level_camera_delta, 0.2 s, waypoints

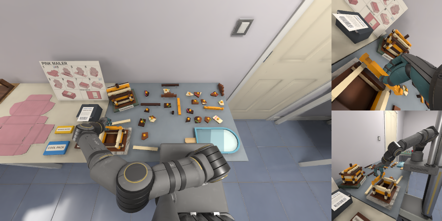R -342 612 264, 0 100 0, -2 0 100, 10, tips 13 28 104, 18 51 105, 3 51 105. Base. Head 0 58. Camera 744, 0 85 53, 100 0 0

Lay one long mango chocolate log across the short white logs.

R500507500500500500490t501508498i500494498m500497499 B500500500 E499498
